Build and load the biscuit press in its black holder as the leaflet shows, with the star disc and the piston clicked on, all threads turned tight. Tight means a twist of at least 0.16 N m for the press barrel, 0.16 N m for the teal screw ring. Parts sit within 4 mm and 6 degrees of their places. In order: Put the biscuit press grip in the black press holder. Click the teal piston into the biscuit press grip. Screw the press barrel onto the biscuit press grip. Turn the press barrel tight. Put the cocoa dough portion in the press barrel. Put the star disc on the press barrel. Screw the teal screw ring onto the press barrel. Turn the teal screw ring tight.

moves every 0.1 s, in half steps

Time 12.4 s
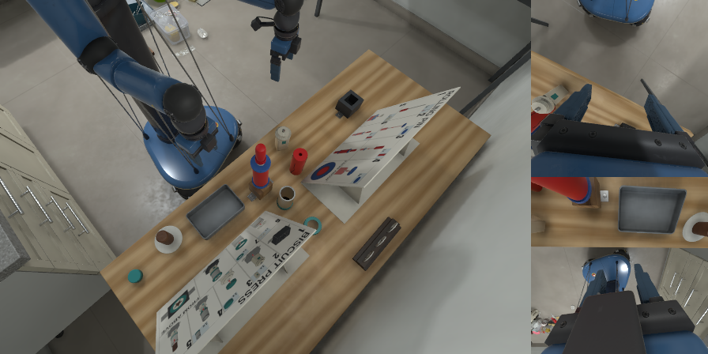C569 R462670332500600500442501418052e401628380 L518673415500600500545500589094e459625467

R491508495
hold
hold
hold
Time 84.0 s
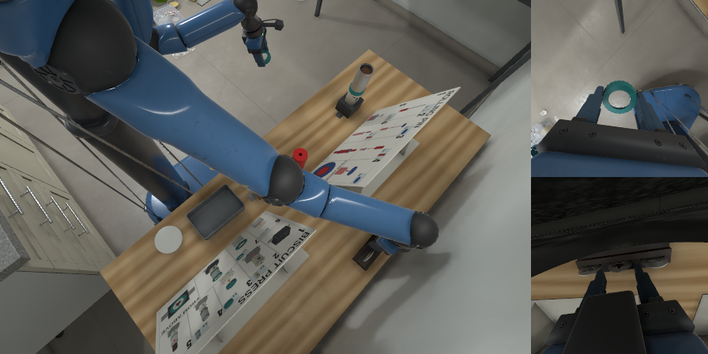C569 R590702281507599508429510430052e511623297 L503697450524596510482515403055e415648414

hold
hold
R498498500
R498500500
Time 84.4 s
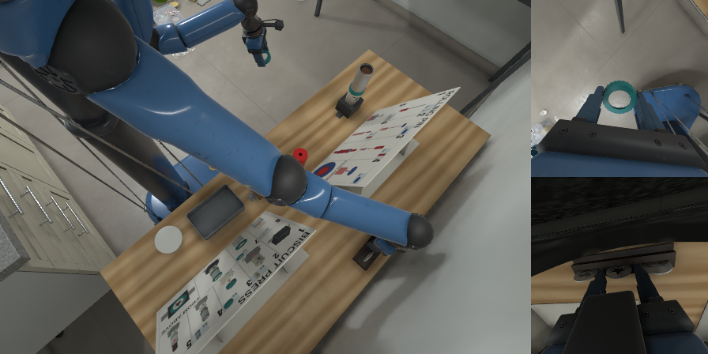C569 R590704281507599508429511430052e512622297 L503697450524596510482515403055e415648414

R498500500500500500485
hold
R500500500
hold
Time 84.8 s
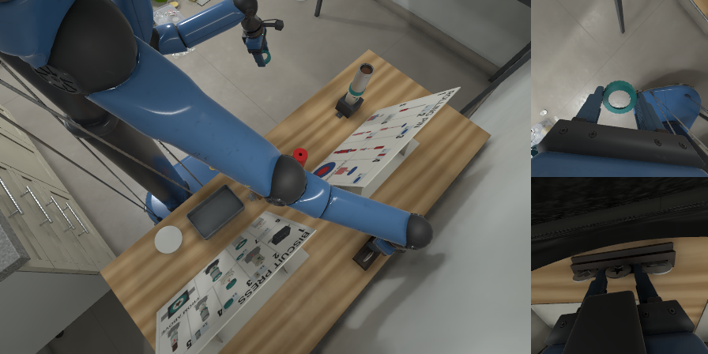C569 R590704281507599508429511430043e512623297 L503697450524596510482515403055e415648414

hold
hold
R500484500500500500493
R500458500500500500504
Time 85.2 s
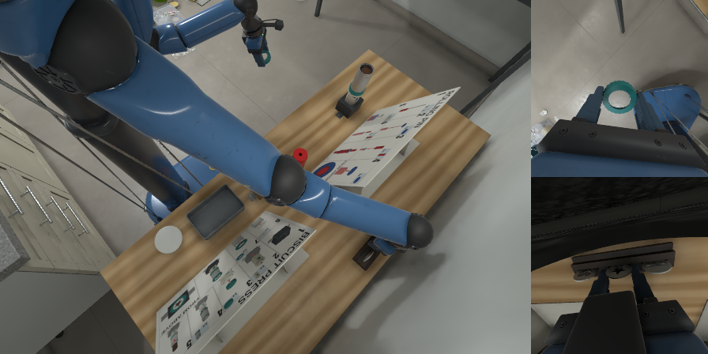C569 R590703281507599508429511430042e511623297 L503697450524596510482515403055e415648414

R500434500
R500420504500502502500
R501414506502504504500
R503414510504504504500
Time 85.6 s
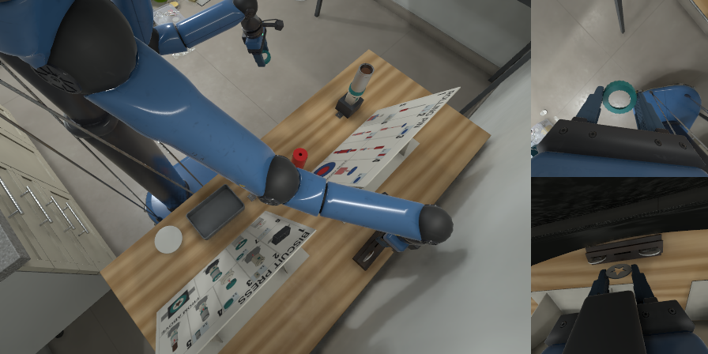C569 R590686281507599508428510431042e509625298 L503697450524596510482515403055e415648414

R510414517504500502500
R517414526504496502500
R526414535500490500500
R533416546497482494500
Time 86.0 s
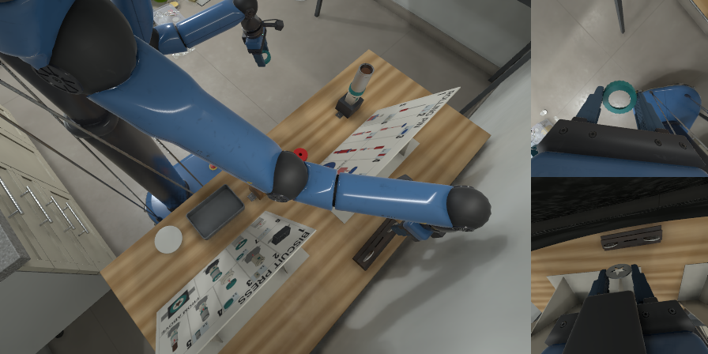C569 R594667287506599509430511429042e513622299 L503697450524596510482515403055e415648414

R539416561493472489500
R542412573489462487500
R538416585484454484500
R533420595476446483500
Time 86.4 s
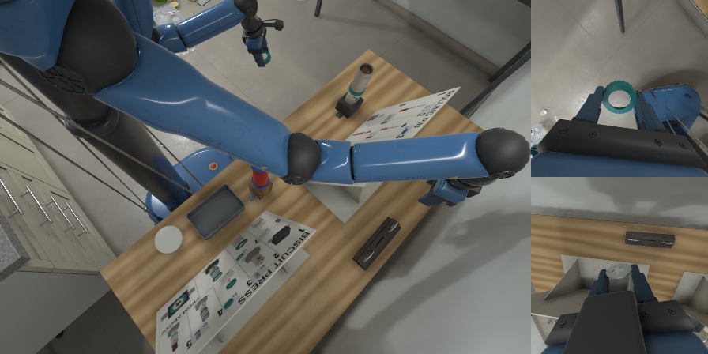C569 R602648303514599504454510412042e519617307 L503697450524596510482515403055e415648414

R526428602470440484500
R518436607467436486500
R509448612463430490500
R500458617457424493500
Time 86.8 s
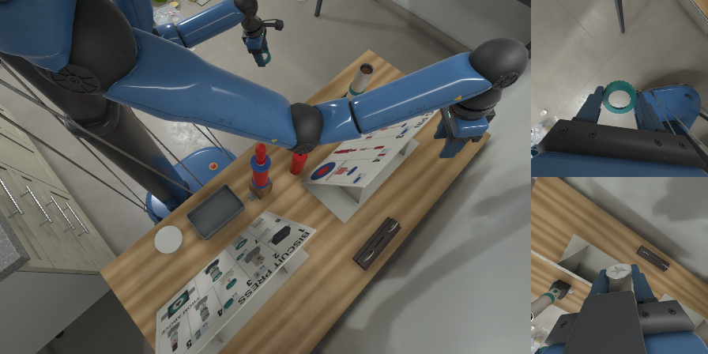C569 R607634326527596489503488401042e521614323 L503697450524596510482515403055e415648414

R490474620450420494500
R480492620446416496500
R472506618442414497500
R467518613438414497500
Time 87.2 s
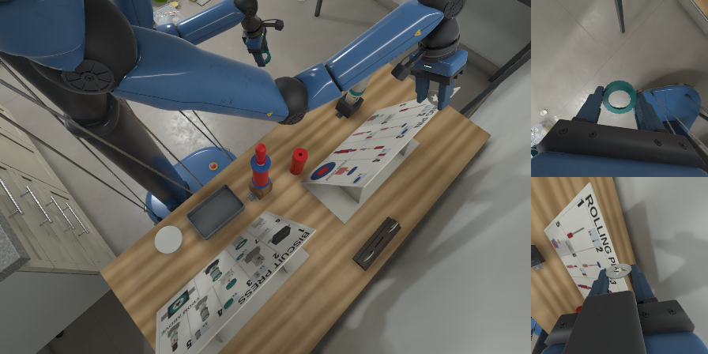C569 R603631353542586473558451435042e513618341 L503697450524596510482515403055e415648414

R461526608436414497500
R458532602434416496500
R455536593432420496500
R453538589428424496500
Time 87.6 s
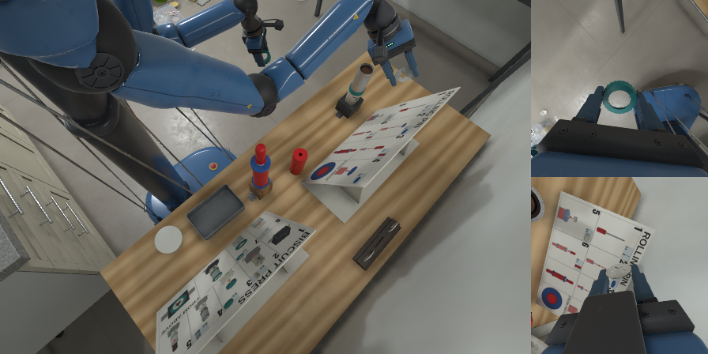C569 R594638376565569467575435511042e497627350 L503697450524596510482515403055e415648414

R454538585424430495500
R454538579424438497500
R455540575424446499500
R456540569424452499500
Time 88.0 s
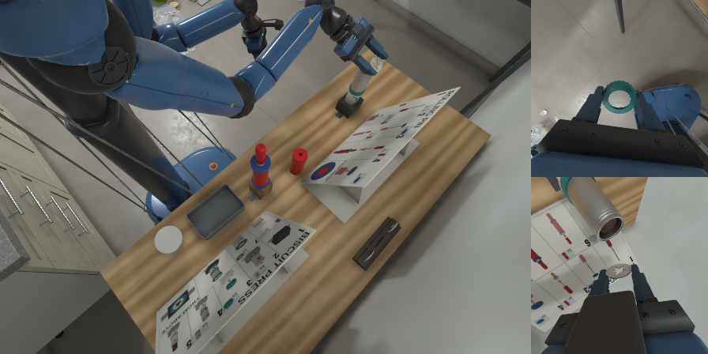C569 R583647395582548468552462577042e484632353 L503697450524596510482515403055e415648414

R463536560432462500500
R471528545446472500500
R481516528466484500500
R493508511486494500500
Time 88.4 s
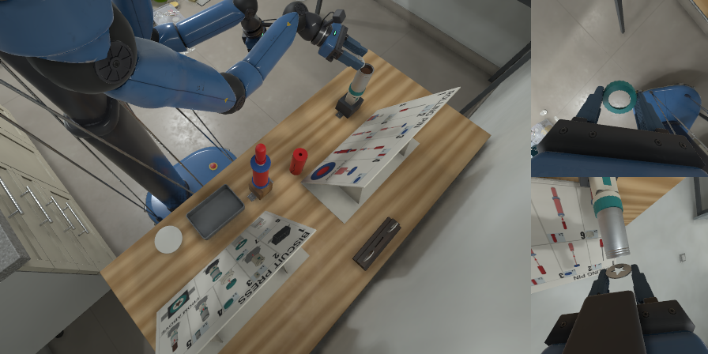C569 R577653405589534470532499595042e479633357 L503697450524596510482515403055e415648414

hold
hold
hold
R517504494
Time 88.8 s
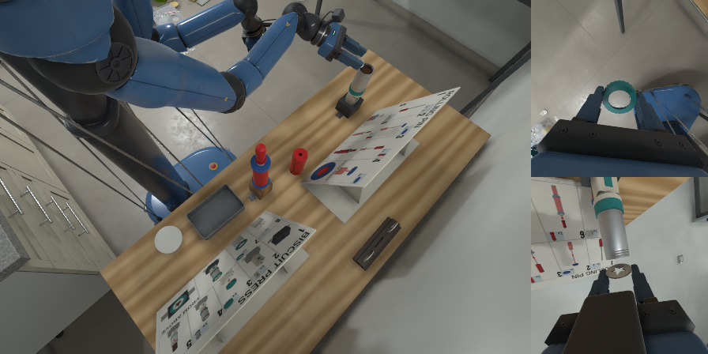C569 R577653405589534470532500595042e479633357 L503697450524596510482515403055e415648414

R532508488
R534508488
R529508489
R517508494
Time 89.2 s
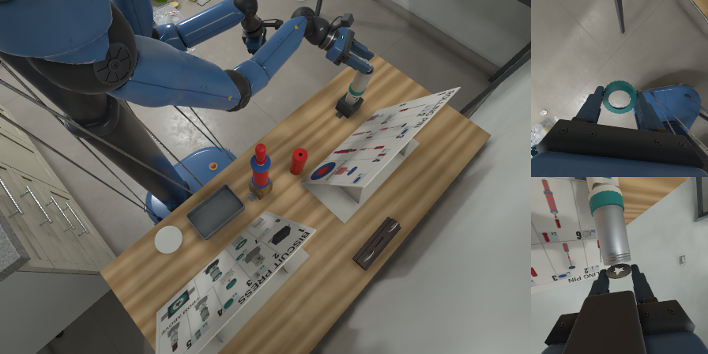C569 R584655403589534470532500595042e483631357 L503697450524596510482515403055e415648414

R508506497
R504504498
R502502498500500500510
hold
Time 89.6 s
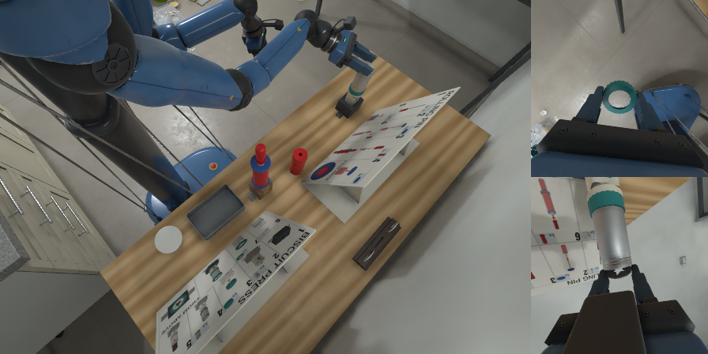C569 R585656402589534470532500595042e484631357 L503697450524596510482515403055e415648414

hold
hold
hold
hold
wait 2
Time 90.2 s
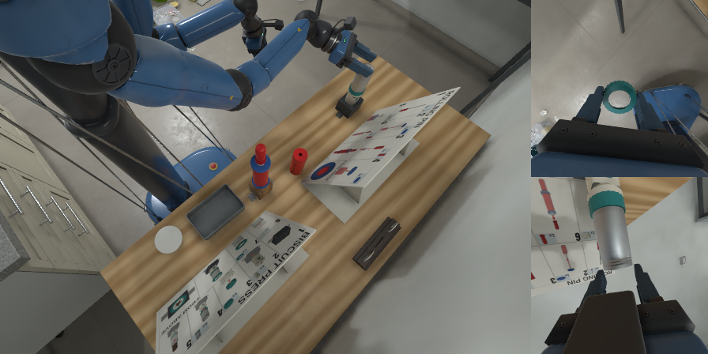C569 R585656402589534470532500595052e484631357 L503697450524596510482515403055e415648414

R500498500
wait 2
R498486500508502501500
R494474497516504502500 L500496498
R483478490526506505500 L509474495500500502500
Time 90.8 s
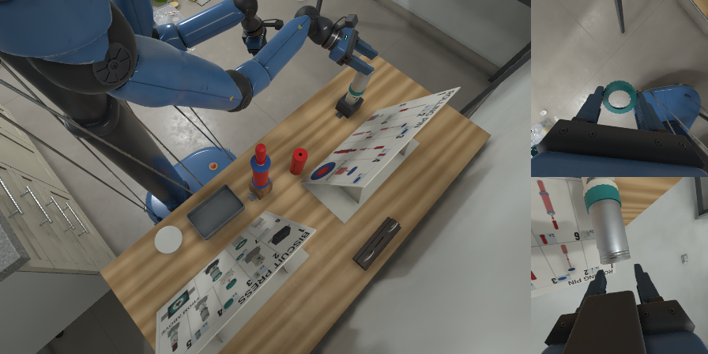C569 R584654402588537471533494594052e483631356 L503697450524596510482515403055e415648414

R468492480535508512540 L520450488500502504500
R444510463549512526540 L543434473499506506500
R421526448558514539540 L567428460499510508500
R407540439556512551540 L584430450499512510500
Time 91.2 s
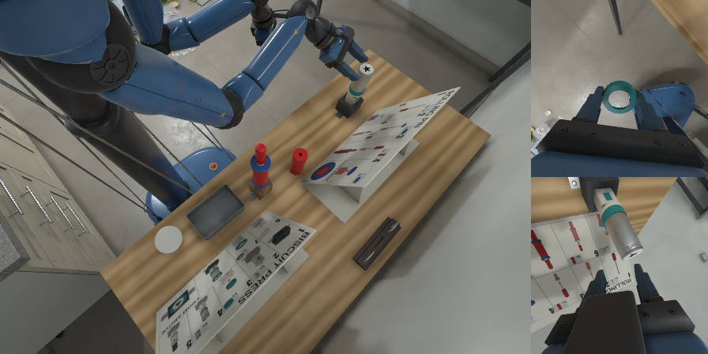C569 R572655395577561482544469584053e477639346 L512684445521597509477514404055e426649419

R397550436551510560540 L595434443497510510500
R391552437543506565526 L602438441497508506500
R392548441537502565500 L606442440498508500500
R409540451528500556500 L608448438496506496500
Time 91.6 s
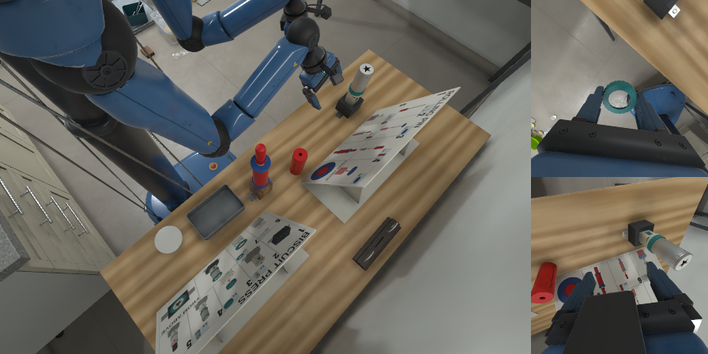C569 R549666381540591506563468570093e470645331 L534670432517598507470512405055e452646422

R432528462519500543500 L608450438495504493500
R462516479511500523500 L608452438494504499500
R487506492503500508500 L608456438495502505500
L608462438495500511500
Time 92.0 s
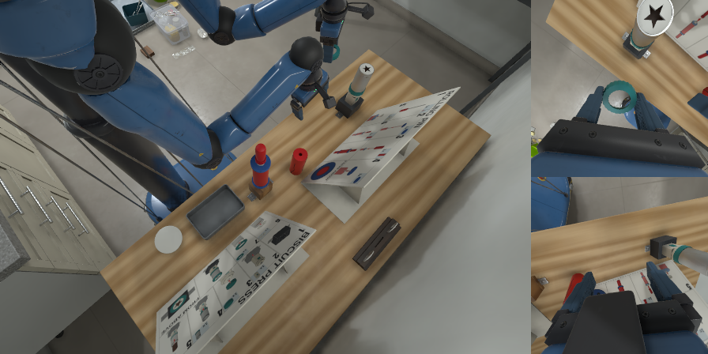C569 R539669376522596515569474568093e467647326 L559659418516599503468508406055e477636418

L604468440496500518500
L591476446496498520500
L572488456496498518500
R500500500 L548502471499498510500
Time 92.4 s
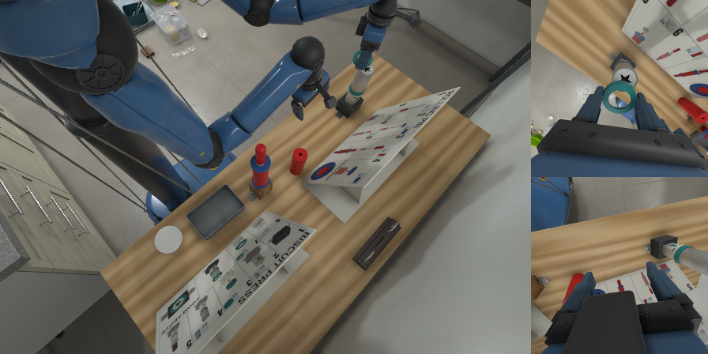C569 R539670376521597515569474568093e467646326 L579654406501600500468501405055e501615413

L526512485
L511512495
L502504500498500500500
hold
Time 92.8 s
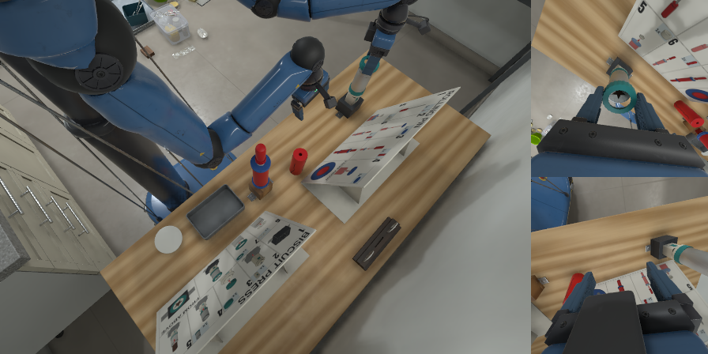C569 R539670376521597515569474568093e467646326 L582656403500600500468500405055e504610412

hold
hold
hold
hold
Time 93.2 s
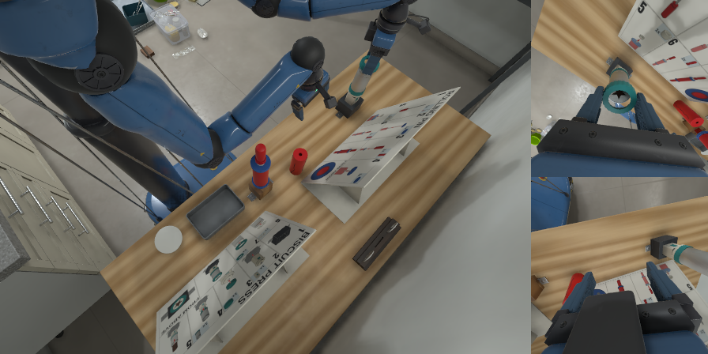C569 R539670376521597515569474568093e467646326 L582656403500600500468500405055e504610412

R500500500
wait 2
L498512502
L498522502
L498524500
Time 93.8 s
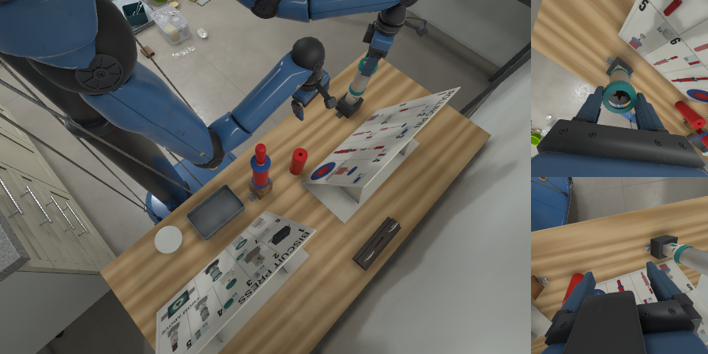C569 R540670376521597515569474568093e467646326 L582659404500600500468500405055e503611412

L500520500
L500512500
hold
hold
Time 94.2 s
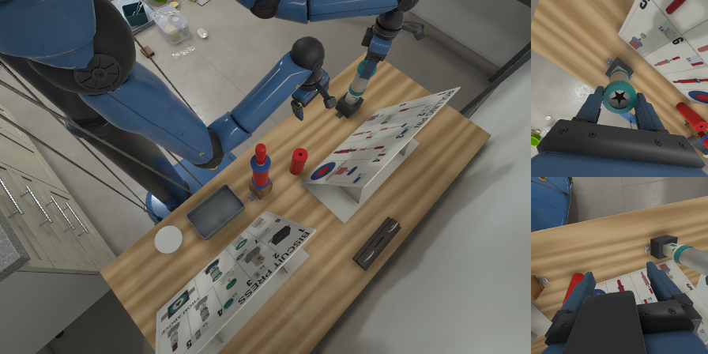C569 R539670376521597515569474568093e467646326 L582661403500600500468500405055e503611412

hold
L500506502500532500500
L500506502500566500500
L500506502500590500500
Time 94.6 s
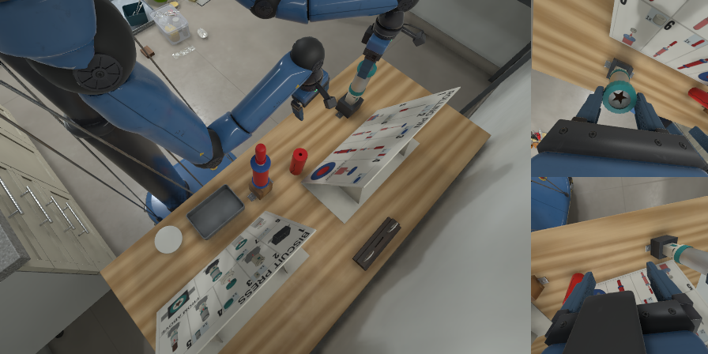C569 R539670376521597515569474568093e467646326 L582661404500600500439500421055e503611412

L500506502500608500500
L500506502500614500500
L500506500500614500500
L500506500500616500500
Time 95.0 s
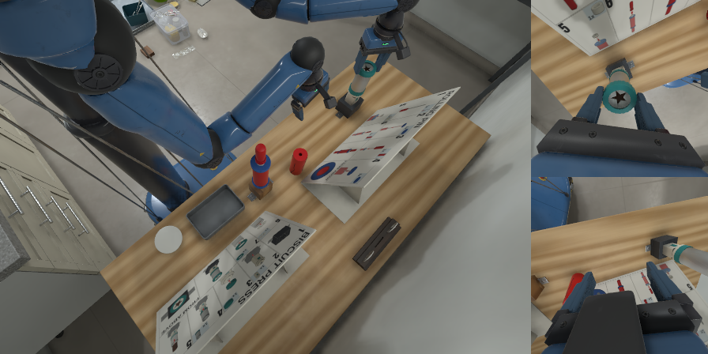C569 R539670376521597515569474568093e467646326 L582661404500600500400500495055e503611412

L502506500500616500500
L502506500500614500500
L500506500500616500500
L500506500500616500500
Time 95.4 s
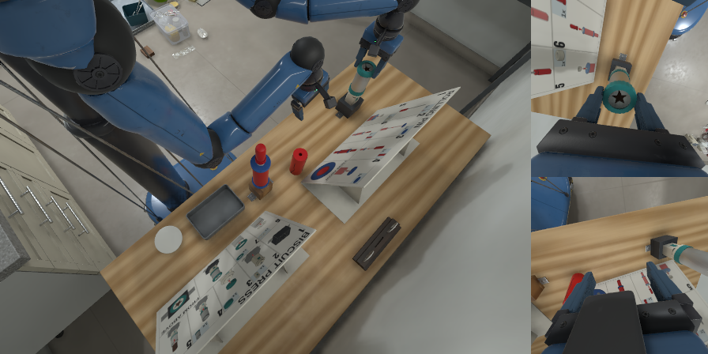C569 R539670376521597515569474568093e467646326 L582661404500600500433500574055e503610412

L500506500500616500500
L500506500500616500500
L500506500500616500500
L500506500500614500500
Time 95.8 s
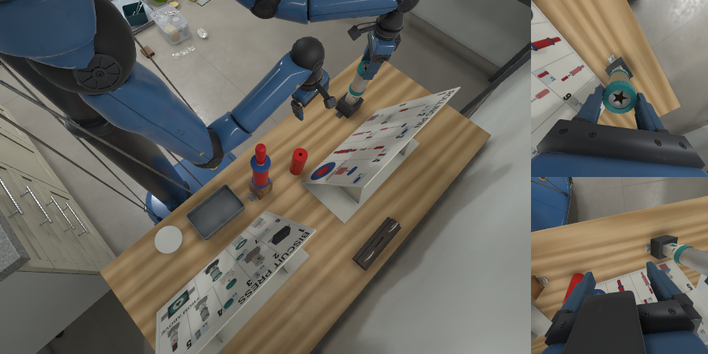C569 R539670376521597515569474568093e467646326 L582661403500600500514500599055e503611412

L500506500500614500500
L500506500500616500500
L500506500500616500500
L500506500500616500500
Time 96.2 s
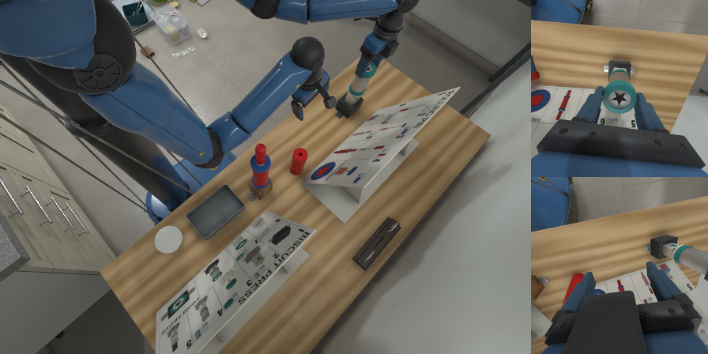C569 R539670376521597515569474568093e467646326 L582661403500600500585500552055e503611412

L500506500500616500500
L500506500500616500500
L500506502500614500500
L498506502500614500500
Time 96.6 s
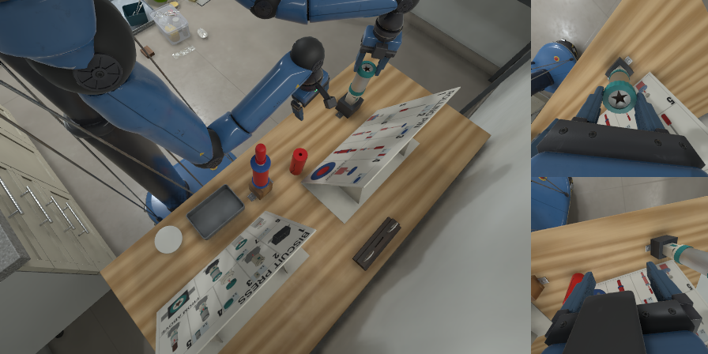C569 R539670376521597515569474568093e467646326 L582662403500600500595500467055e503611412

L498506502500616500500
L500506502500616500500
L500506502500612500500
L500506502500596500500
